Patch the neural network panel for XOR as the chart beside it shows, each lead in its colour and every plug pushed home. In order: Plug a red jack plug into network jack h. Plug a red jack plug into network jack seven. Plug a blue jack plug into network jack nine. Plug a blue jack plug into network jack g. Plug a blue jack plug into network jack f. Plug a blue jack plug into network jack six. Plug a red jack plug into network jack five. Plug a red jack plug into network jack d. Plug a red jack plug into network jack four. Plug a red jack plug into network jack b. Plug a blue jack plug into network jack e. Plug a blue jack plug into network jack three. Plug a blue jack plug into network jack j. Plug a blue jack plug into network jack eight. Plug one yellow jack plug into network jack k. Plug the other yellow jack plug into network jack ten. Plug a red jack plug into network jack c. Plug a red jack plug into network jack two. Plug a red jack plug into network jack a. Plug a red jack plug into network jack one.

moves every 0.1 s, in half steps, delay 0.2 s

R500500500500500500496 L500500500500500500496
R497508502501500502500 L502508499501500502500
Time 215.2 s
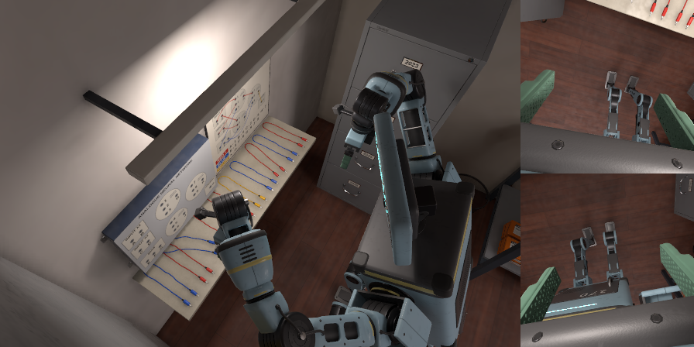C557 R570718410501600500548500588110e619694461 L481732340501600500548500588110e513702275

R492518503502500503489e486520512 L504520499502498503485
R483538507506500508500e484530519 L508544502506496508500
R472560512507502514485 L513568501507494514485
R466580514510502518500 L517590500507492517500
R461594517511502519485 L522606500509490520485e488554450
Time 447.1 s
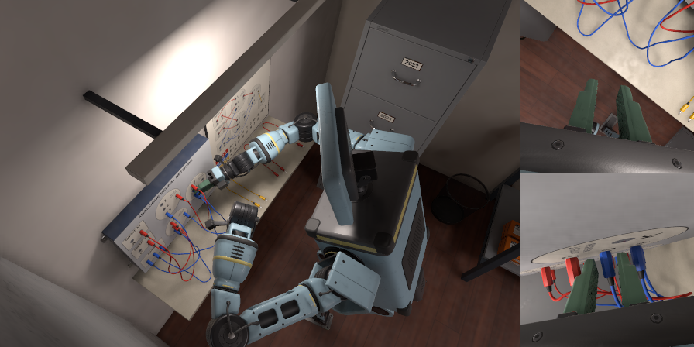C557 R436789411416529454518595527022e546766479 L472773357474596503513500599022e478732280

R545488506505504497500
R564484495509506492500e528496530
R579484480513508487500
R589482463516510481500
R595482452519512478500
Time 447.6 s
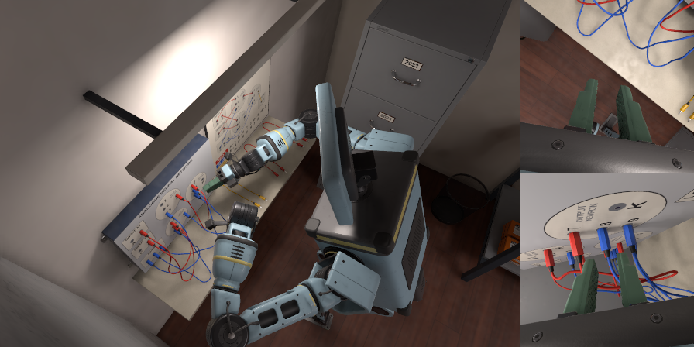C557 R448786412416535459524592531022e552767484 L472773357474596503513500599022e478732280

R596482449519514475500
R597484448518516470500e461448476
R598486452517516469500 L501502502501498497500
R594490464517516469500 L505504507501494497500
R586498492517514464500 L511512519499484496500
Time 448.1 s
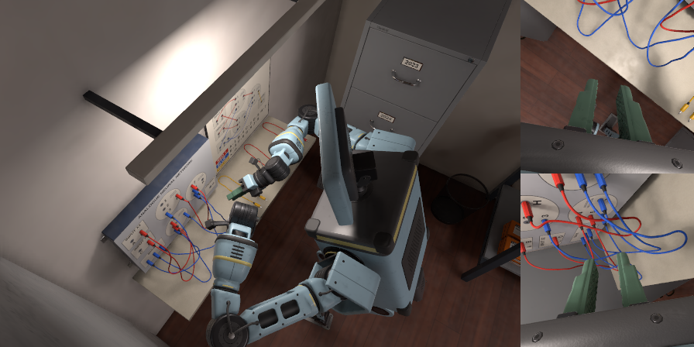C557 R473780400422558476547579540022e549760484 L472773357474596503513500599022e478732280

R577506524515514458500 L518520529500472493500
R567514558510516454500 L524530542499460488500
R560520580509516453500 L530536550501452487500
R556524592507516449500 L533538555503448486500
R555524598505518448500 L533538555504448485500e484510562
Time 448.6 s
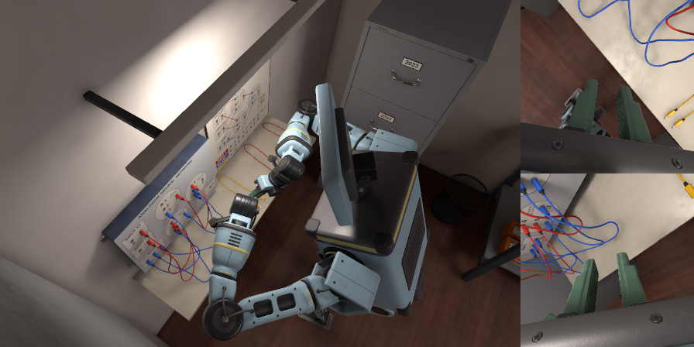C557 R494781405446584495576551540022e545749480 L477778365481598497488500599022e474732288

R554524596501522448500 L532538553507446485500e489512554
R551524591499526452500 L531538552508446487500e491514547
R543522577497536461500e539484532 L526532545506446491500
R532520561496546469500e531478525 L522528539505444494500
R519514538498558482500e520488515 L515522529504442499500
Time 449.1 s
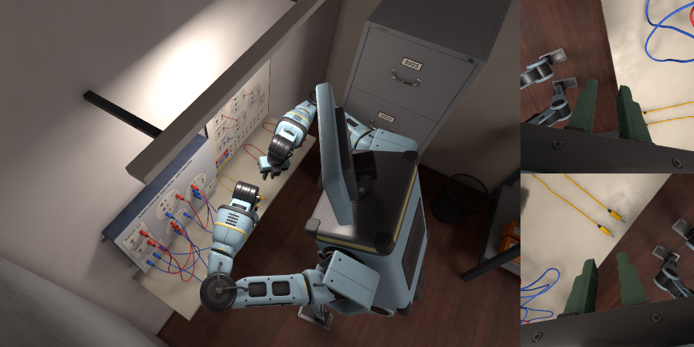C557 R508788431487599503597512523022e556749491 L485788379495600496442501582022e470735305

R510516522499568491500 L507520522501440502500
R503514512502574496500 L504514517498440501500
R501516509503578498500 L505514514496440501500
R501516509503578498500 L506514515497440502500
R502518511505578497503 L506518520497440502500
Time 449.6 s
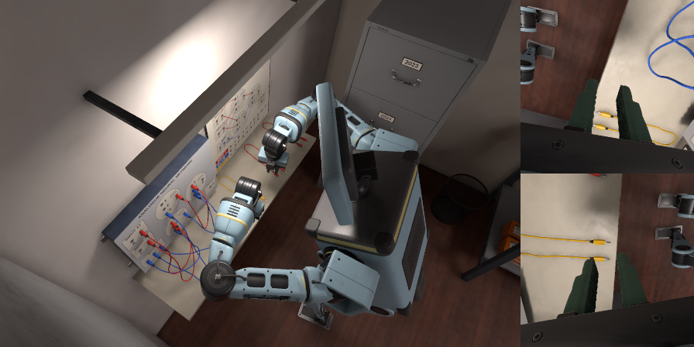C557 R512792439502600505593500464022e560747495 L488794386498600495408500539022e469737313

R506526515505578494500 L510526529491440501500
R508538519506578491500e505506504 L517536539487442499500
R512550528507576485500e505494504 L523548555483442497500
R514556531506576481505e505502504 L528556566481442496503
R517560535505574479500e512522507 L531560571479442495500e525532600
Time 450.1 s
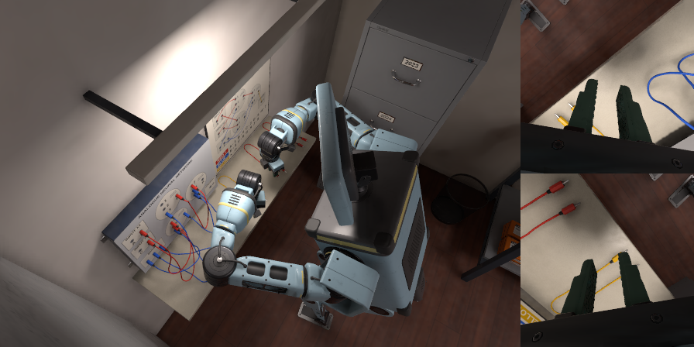C557 R514800443512599506546500411025e560749495 L491801394503599486401501485022e470740325

R518566536501574477500e516536509 L531564573480442492500
R513568537500572478500 L527566574483444490500
R506570537496568481503 L521568570485448489500
R498566536494556485500 L509564559489456488500
R493560532495546489500 L501560550493464490500
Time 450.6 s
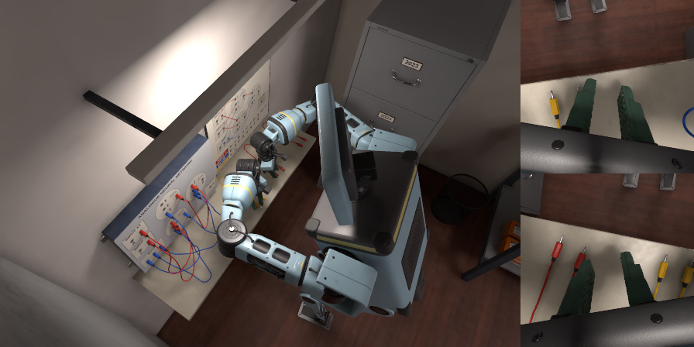C557 R518817452533594493479500402033e564755497 L499818413522594473423500436025e477751350

R490544521497530492500 L495544535497476495500
R493530515499518496500 L495530521499486498500
R495514506500508500500 L496514508
R498504501
L498500501
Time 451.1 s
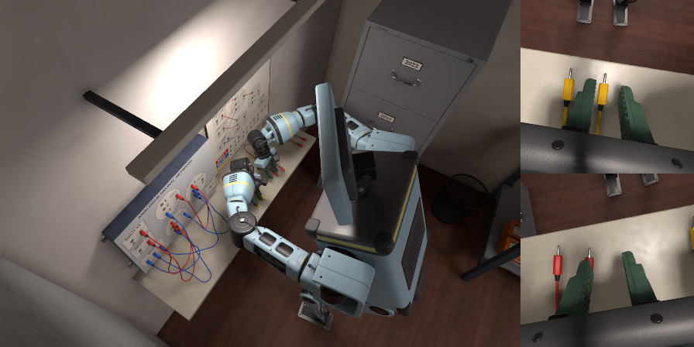C557 R516830459537591479449501414033e566763497 L499830423534590475441500419025e485761362

hold
hold
L500512500500500500497
L498524501
L497534502
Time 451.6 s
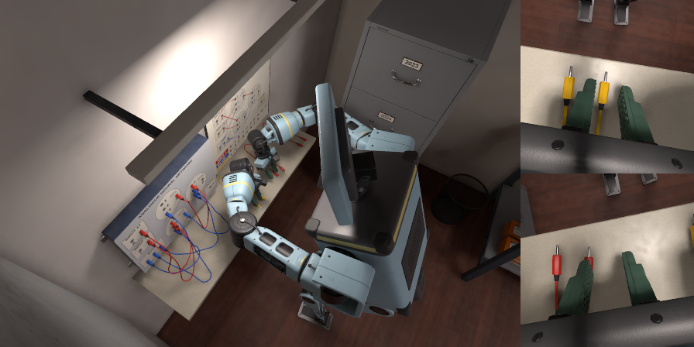C557 R516830459536591479449500414033e567763497 L498830423534591475441500419025e485762362

L495536503
L495528503
L495516503
hold
L498502501
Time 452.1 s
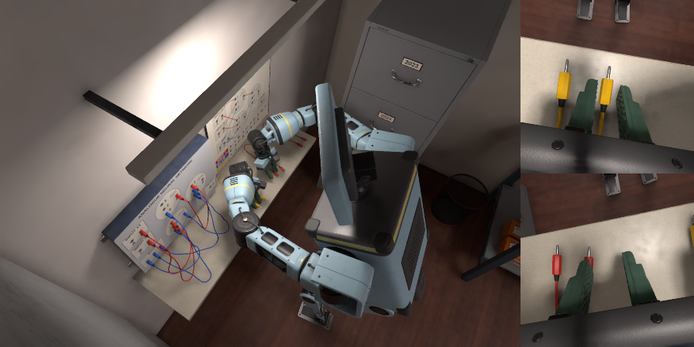C557 R516830459536591479449500414033e567763497 L497838424534591475441500419022e488766364

L498502501501500502478
hold
L498502501500500500500
hold
hold
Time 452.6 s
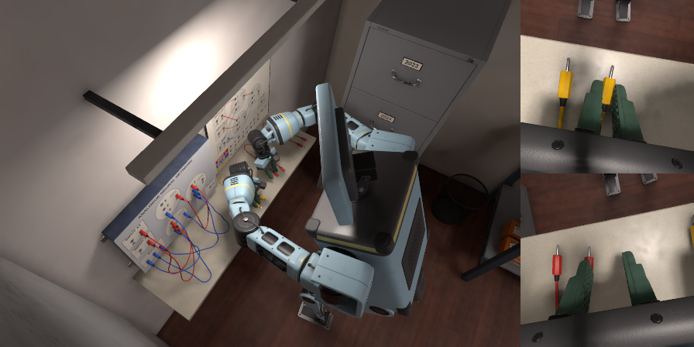C557 R516830459536591479449500414033e567763497 L497838424534591476441500419011e488766364

hold
L502494496
R499500498 L505484494
R497500492 L508470487
R493498486499500498500 L508460480501500502500
R485498467498500497500 L499456467502500503500
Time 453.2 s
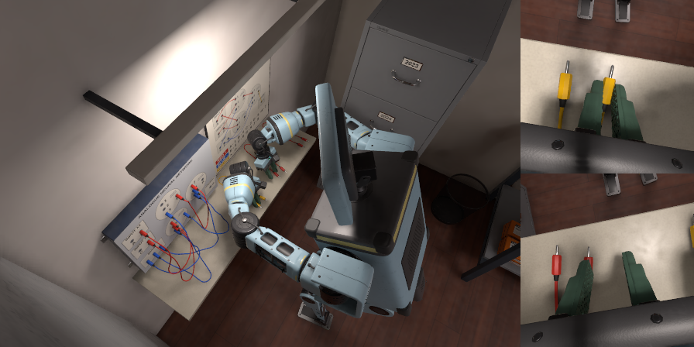C557 R516830458536591479449500414033e567763497 L498836424534591475441500419011e487766363

R475498449497498495500 L488460455503500505500
R468498435497498495500 L481462448503500505500
R464498426495500493500 L478464443505502507500
R465498427495500493500 L477466445505502507500
R469496437497498495500 L478470450503500505500
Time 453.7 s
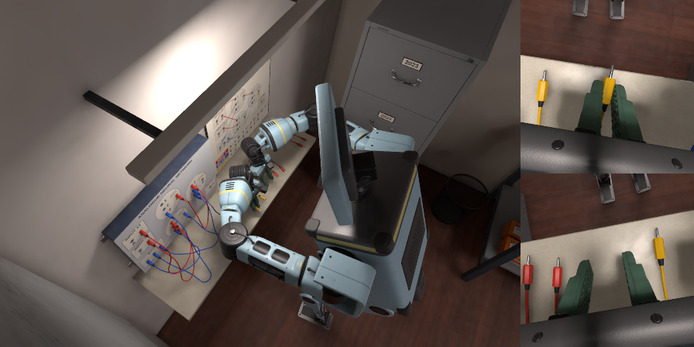C557 R510829446540589477450500414033e559765491 L496825413529593478441500420011e478758351

R476496454498498497500 L484478462502500503500
R484500470 L491486477502500503500
R493500486 L496494491
R499500496500500500500
hold
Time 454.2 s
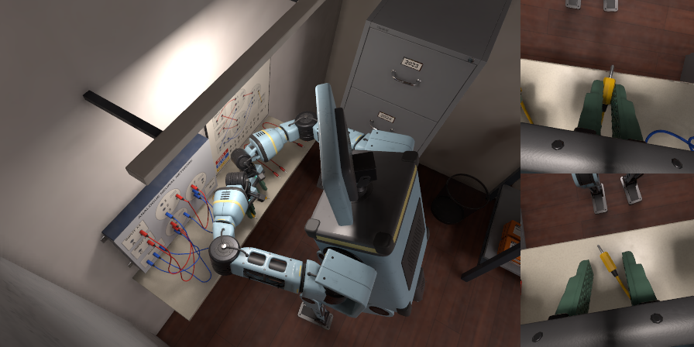C557 R503829433543587476451500413033e548766481 L492819402525595481440500420011e472753337

hold
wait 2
R503508501500490500496
R507518503500480500490
R508530502500470500500
R508538502501466502500
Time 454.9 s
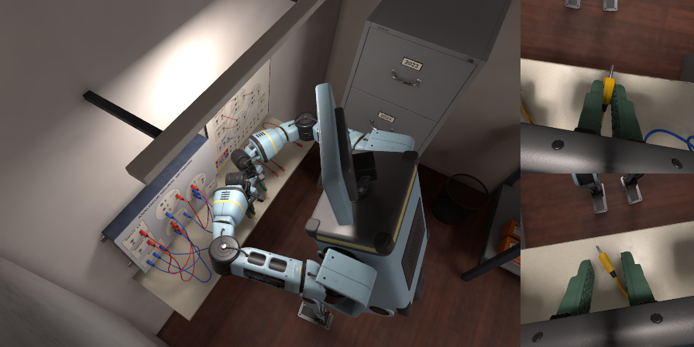C557 R504829433544587477453500412029e547767480 L492819402525595481440500420011e472753337

R506538501501476502500
R501532502500490500500
R497520502
R498510501
R500504500
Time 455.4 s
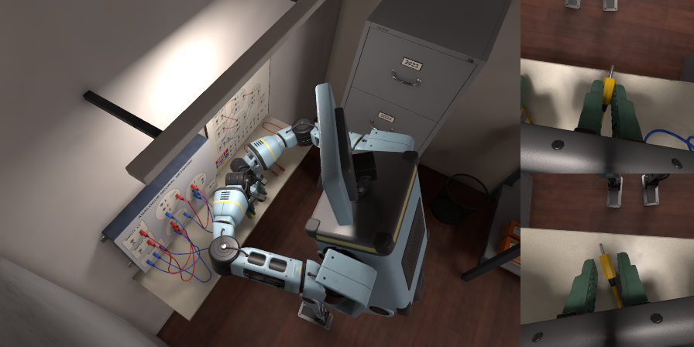C557 R505838433548587487473500404023e545770476 L492819402525595481440500420011e472753337

R500502500
hold
R500500500500500500477
hold
hold
hold
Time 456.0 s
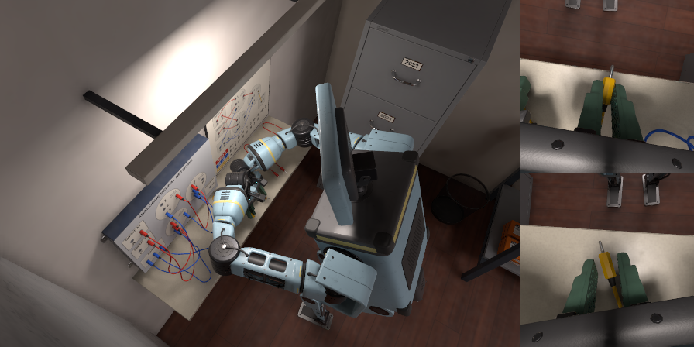C557 R505839433548587487473500404022e545771475 L492819402525595481440500420011e472753337

hold
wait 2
R502494499
R503484498 L500498500500502500500
R506466501502496503500 L498490497501504502500
R506450505502494506500e505464521 L494480495501506502500
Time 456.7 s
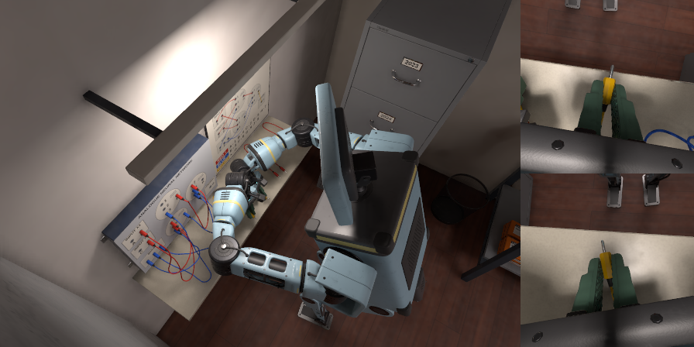C557 R505838433548587487473500404011e545771475 L492819402525595481440500420011e472753337

R502432513502488511500 L489460491505514504500
R496420519503480515500 L485440486506522505500
R491414523504468519500 L481428484507534507500
R488414525503458522500 L480422482507546507500e498446482
R488424525500450522500 L481428484506558505500
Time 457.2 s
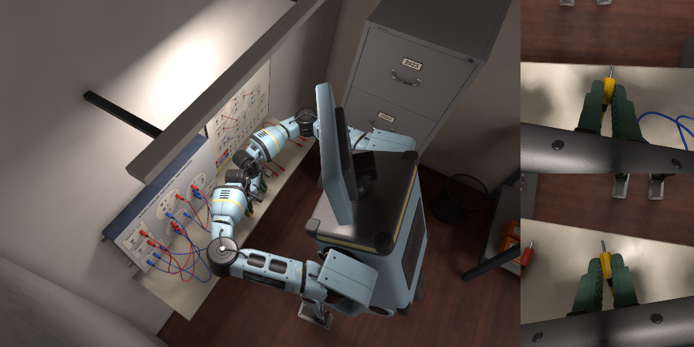C557 R505822436540592494485500401011e547761481 L489809400519596482430500429011e471748334

R488434525498442518500 L484434487506566505500
R490442521499436516500 L484442487507572503500
R491446518497434514500 L485446486507574503500
R493454515495434511500 L488454489506576501500
R493462512494432509500 L490462492504576499500
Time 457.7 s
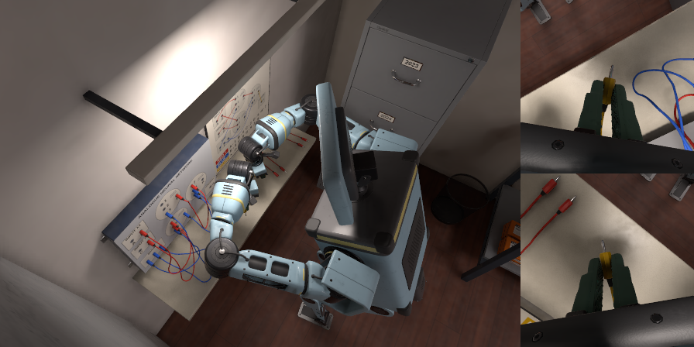C557 R502803443521597509536500407011e550748486 L484791396504598482402500480011e471736329

R495472511495432506500 L493472493502576499500
R496478508496432505500 L495480496502576499500
R496484505497434502500 L496486498502576499500e499494484
R495488503498434501500 L495488496502576499500e500490486
R494492499500434500500e505490504 L495488496500574500500
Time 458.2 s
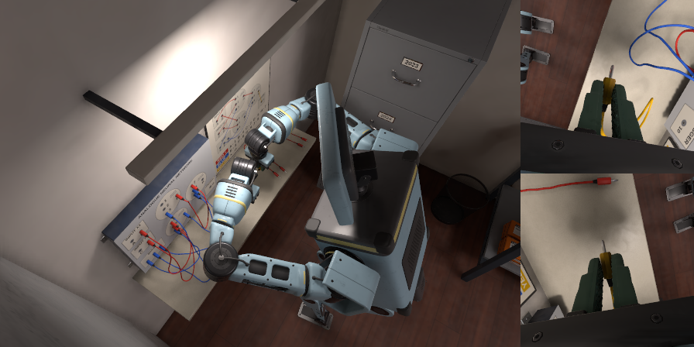C557 R500795445508599513584500446011e554743490 L482783394493599487413500549011e471733325

R492494491500432500500e499490498 L491488497498574501500
R479498476504436502500e487492487 L481482496499572506500
R468512457509438503500 L468482493498570508500
R454518437516440506500 L457478491501566512500
R445526424518442509500 L447478490500564514500
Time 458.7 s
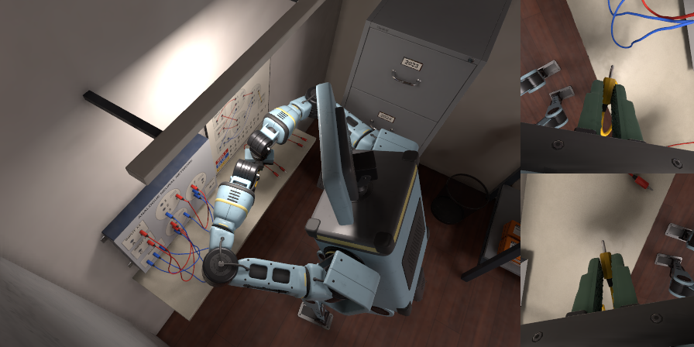C557 R497793442498599516600501504011e553741489 L479779393485599495463499593011e471731321

R437528419518444512500 L443476491504562517500
R435526426516444513500 L442478496507560517500
R428524448516446516500 L440486507507556517500
R421522474514450517500 L439494520507550514500
R415518503511456516500 L439502535508542512500
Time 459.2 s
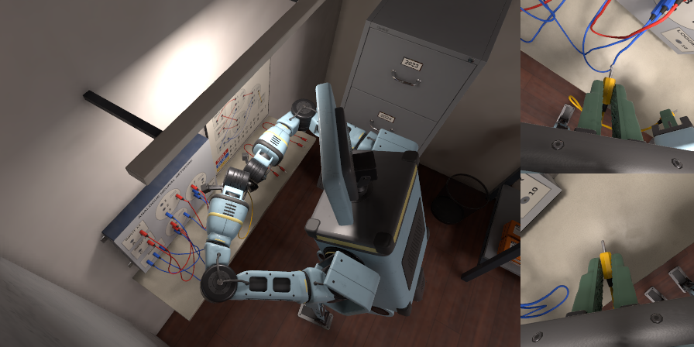C557 R481800423478594525583505556011e540742473 L464773391472595511521495598011e471731310

R413512521507460514500 L443508544510534510500
R424508530505470514500 L451508541508524509500
R442506528503480512500 L462508533507516507500
R463504520501490509500 L479506522
R479502512 L488502511502502503500
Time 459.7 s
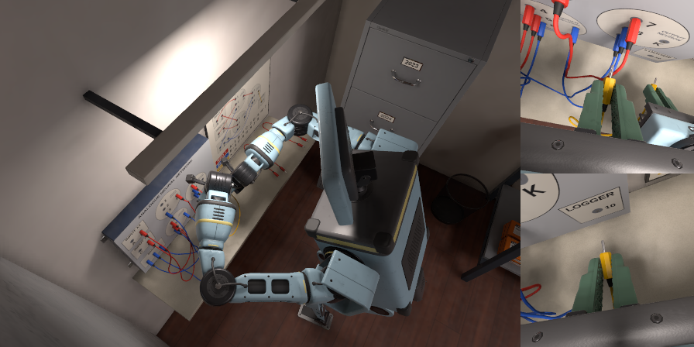C557 R460804424457588521557508582011e537744469 L449774400469591527551491586011e470735308

R490500507
L498502501
hold
hold
hold
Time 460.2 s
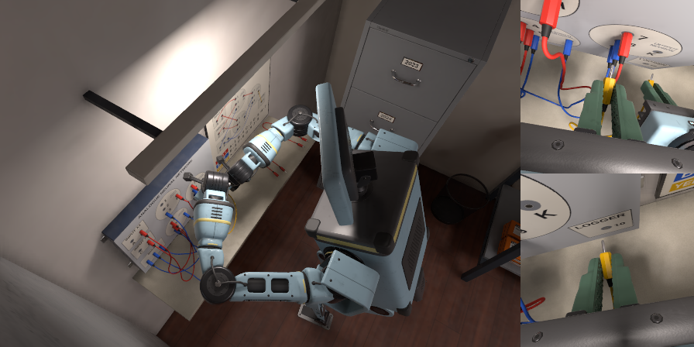C557 R456804426454587520554510583011e537745469 L447775402468590529553491584011e470736310

L500500500500502500500
hold
R495508503500498500500
R488520508
R485532510499498498500
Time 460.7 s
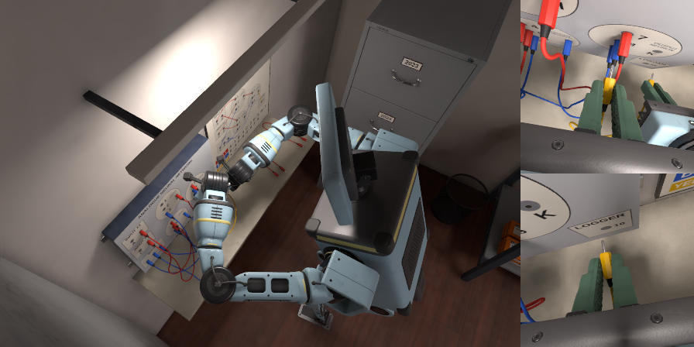C557 R456805427454587520554510583011e537745469 L447775403468590530554491584011e470737310

R484538509
R487536506
R493530505
R493520505
R492508506
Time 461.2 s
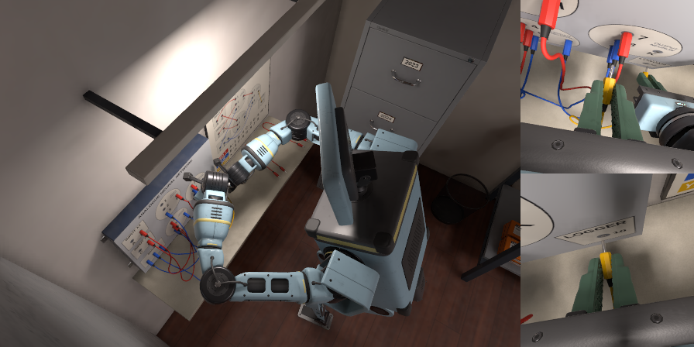C557 R452813429455587519553510584011e536750467 L447775403468590530554491584011e470737310

R490500507
R490498507
R493500505
hold
L500500500
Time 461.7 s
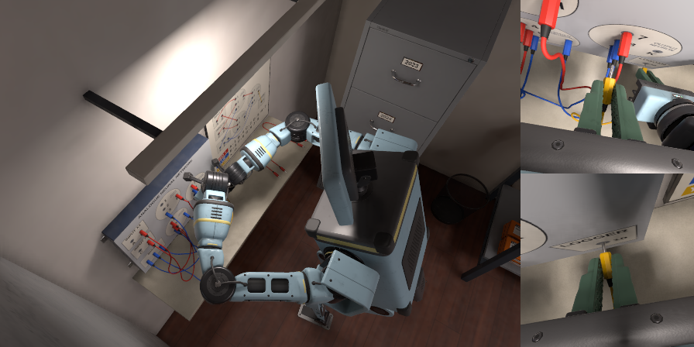C557 R451815430455587519553510584011e536752466 L447775402468590530554491584011e470737310

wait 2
R493500505
R487500509
R482500512
R479500515
R479500515
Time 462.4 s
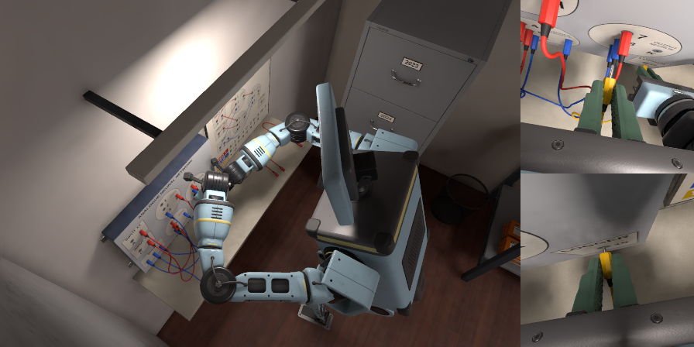C557 R450815431455588518553509584011e535752466 L447775402468590530554491584011e470737310

R482500512
R492500506
R498500501
R500500500
hold
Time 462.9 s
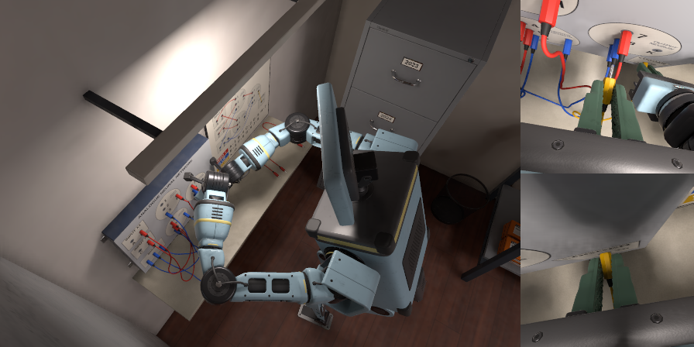C557 R448815432455588518553509584011e535752465 L447775402468590530554491584011e470737310

R500500500
hold
R500500500500500500511
hold
hold
hold
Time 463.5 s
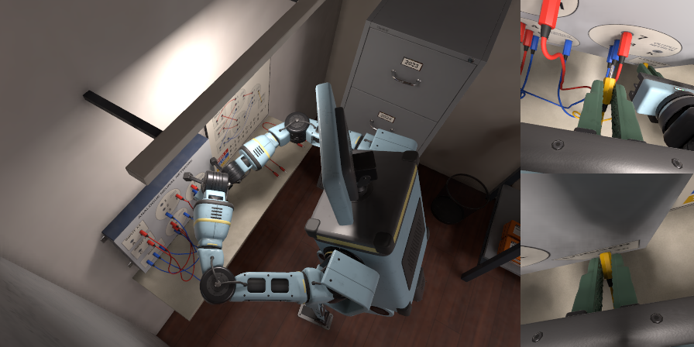C557 R448815432455587519553510584015e535752465 L447775402468590530554491584011e470737310

hold
R503494498
R509486496
R519476496 L501500504
R532468497 L503502512
R548476503502502499500 L509506528
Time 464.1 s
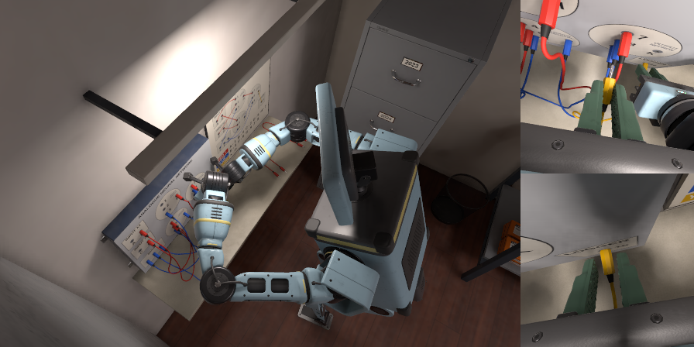C557 R450813431455587519553510584022e535751466 L447775403468590530554491584011e470737310

R562494513503502498500 L514508546
R572510521506500498500 L516510559
R575516524506500498500 L518512565
R560514520 L516510552e505496550
R541510513502502499500 L511506534e504496531
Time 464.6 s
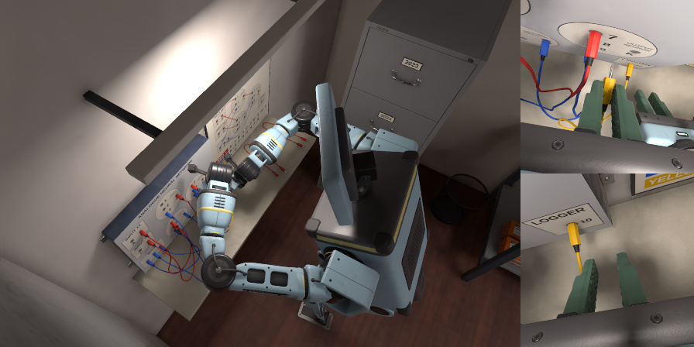C557 R465810434455587522554507584022e541747476 L450777413469590529554491584011e470737319

R522506507 L505502518e503496515
R508502502
hold
hold
hold
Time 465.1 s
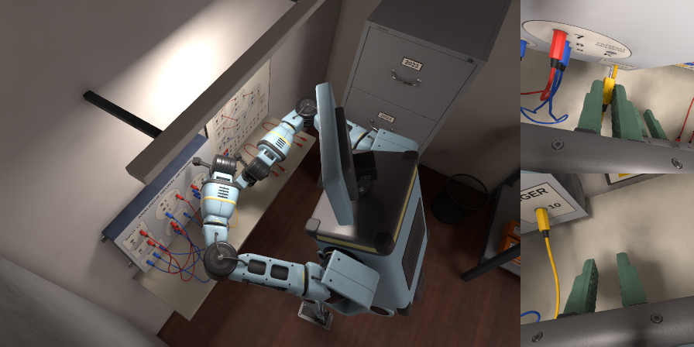C557 R473812437456587523554505584022e546747482 L452778420468590530554491584011e471736327

hold
L493510505499500498500
L490522510498500497500
L486534512
L486536512499500498500
L490534507
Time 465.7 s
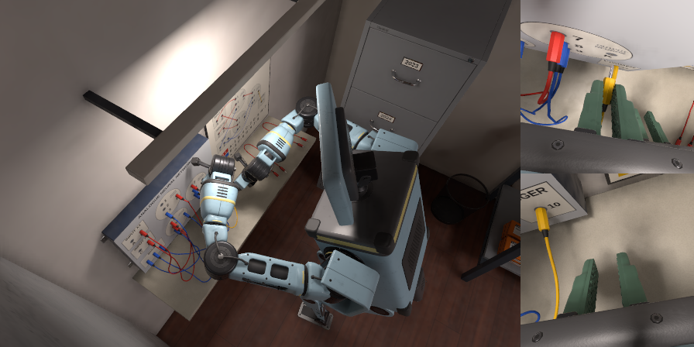C557 R473812437456587523554505584022e546747482 L451781421470591529554491584011e471737328

L493524505
L492514506
L490504507
L490500507
L489500505
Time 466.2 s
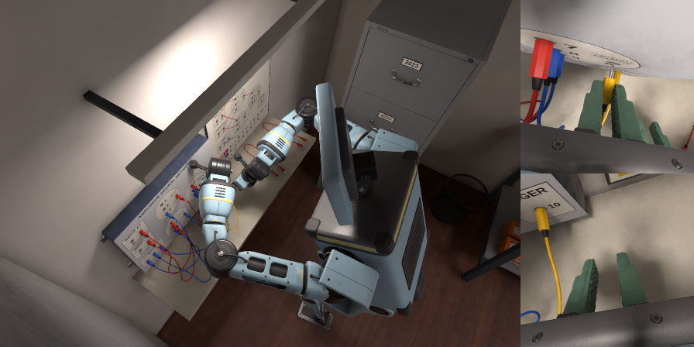C557 R473812437456587523554505584022e546747482 L448788423470591528554491584011e471741331

hold
hold
hold
L494502502
L489502505
L482502510
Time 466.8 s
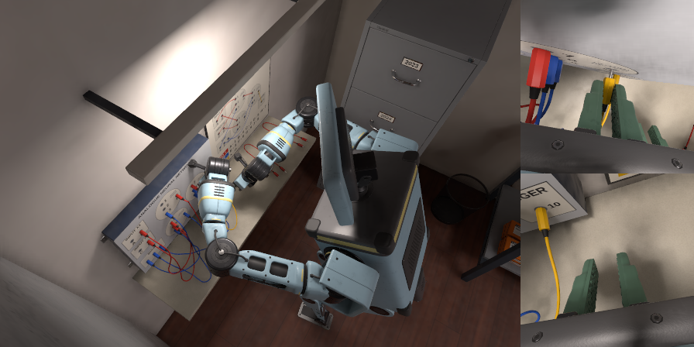C557 R473812436456587523554505584022e546747482 L447788424471591528554491584011e471741332

L479502512
L474502515
L476502514
hold
L491502504
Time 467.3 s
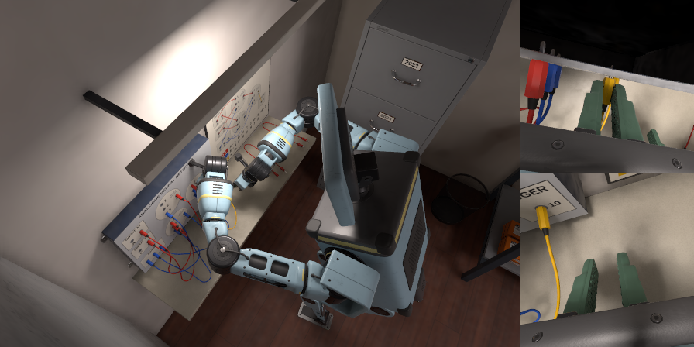C557 R473812436456587523554505584022e546747482 L445788425472592528554491584011e471742334

L496502501
L497502499
hold
hold
L500500500500500500500
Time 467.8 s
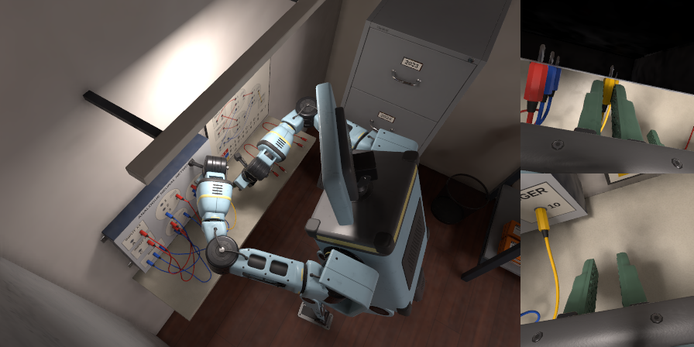C557 R473812437456587523554505584022e546747482 L445788425471591528554491584011e471741333

hold
hold
hold
L500500500500500500511
hold
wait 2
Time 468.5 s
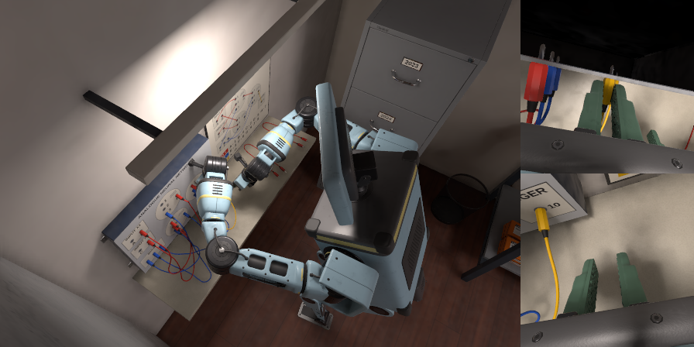C557 R473812437456587523554505584022e546747482 L445788425471591528554491584011e471741333

hold
L502496499
L502488496
R503500498 L509478489500498500500
R508498497501502497500 L521470481499494498500
R517496493499506496500 L536466468495488496500
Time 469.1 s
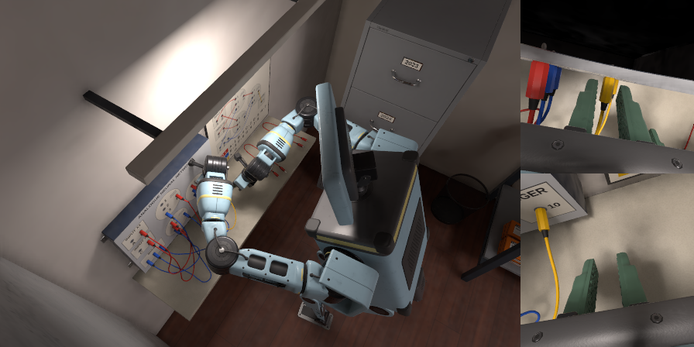C557 R473812437456587523554505584022e546747482 L445787425471591528554491584022e471741333

R527494486498510497500 L550466456494480495500
R539494483497516495500 L562472443493472490500
R547492480497520492500 L574478435491466487500
R553486488495526489500 L575490432491462484500
R554478501491534487500 L571500437491458484500
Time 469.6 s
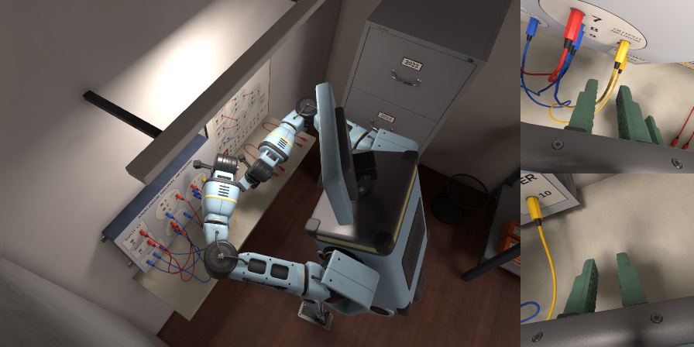C557 R479811434461588525561505579022e546747481 L456779415471593521541492591022e471735327

R557468524484544484500 L564514444491452484500
R559460544480554482500 L555524453493450483500
R562454559477562484500 L549532459495448482500e498508489
R562450566474568486500 L544536465496448483500
R554454560474570491500 L538534471498444487500
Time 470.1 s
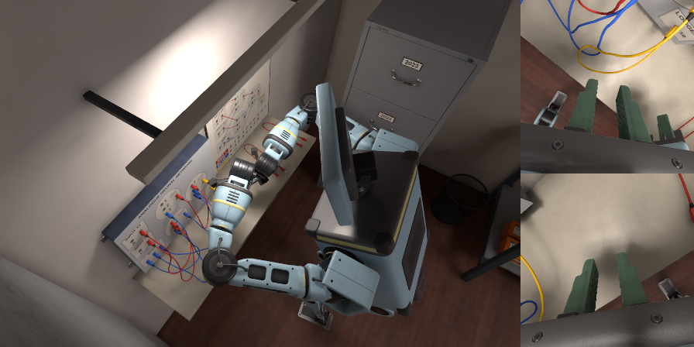C557 R494804437481595525585503552022e550744486 L474780399480598504501496600022e470734322

R544460550477572494500e557490541 L532530476499438488500
R530476533483574497500e540488526 L521520485500434493500
R516486516490574500500e517498510 L514512495501432494500
R507498503494576499500e505504504 L509508503501428497500
R502502496497578499500 L506506505502424499500
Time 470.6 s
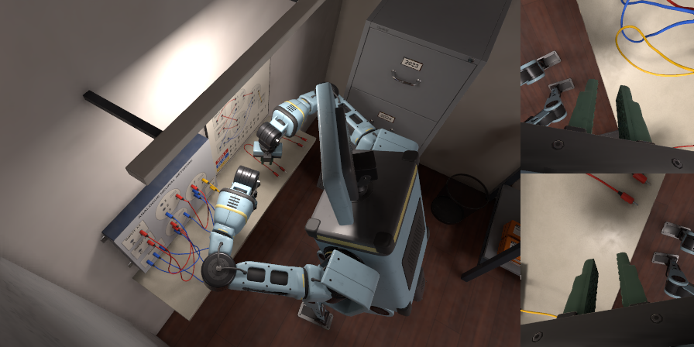C557 R507793451500599510599501489022e564742497 L483787392491600495448500585022e470737320

R500504493500576500500 L507504510501424502500
R502506489500576500500 L511506512500426500500
R503508486500576500500 L513508515500424500500
R502512482500576500500 L514510520502424499500
R501514477500576500500e491502494 L517512525502426499500e503498522
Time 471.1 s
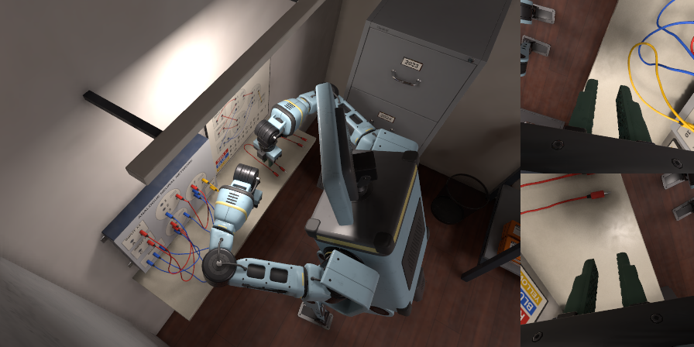C557 R508793450506600506568500427022e563743497 L486789394497600491406500533022e470738323

R500514476500576500500e491500494 L519512524500426500500
R501510477498570501500 L519510524500432500500
R502510482498560501500 L516510520501440502500
R501508487500544500500 L512508514501456502500
R500506490500528500500 L507504510500472500500
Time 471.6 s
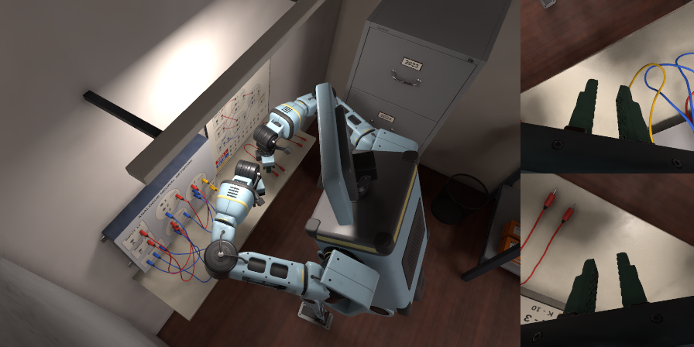C557 R508796444508600501505500400022e561744496 L490792400503600492406500465022e471738329

R501502494500514500500 L503502505500486500500
hold
hold
hold
B500499499
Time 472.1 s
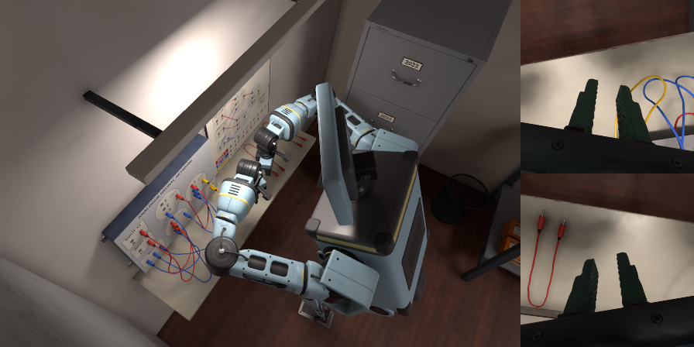C557 R508798442508600499481501402022e561745495 L492793402505600493417500444022e471739331

B501494495
B502487489
B502480483
B502474478
B502469475
B502467473
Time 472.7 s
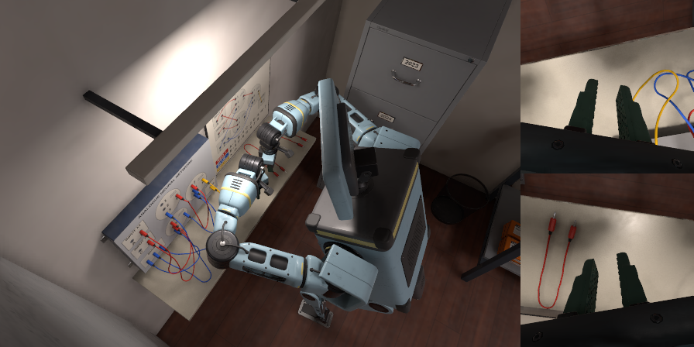C557 R512798449508600499479501402022e566745501 L495793410504600493415500447022e472739339

B502467473
B503469475
B503474478
B502480483
B501486488
